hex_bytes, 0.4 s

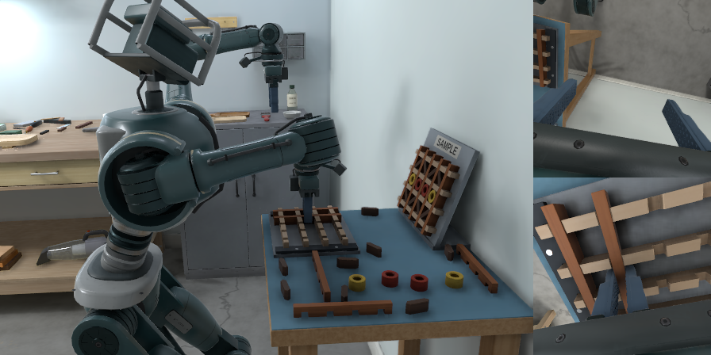R 92 463 1149, 0 100 0, 4 0 -100, 11. L 14 211 1430, 0 100 0, -4 0 100, 110. Base. Camera 491, -1 29 96, 100 3 0

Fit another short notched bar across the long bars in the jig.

7FC7EE77681981F802CE7800800800800800800000800800800
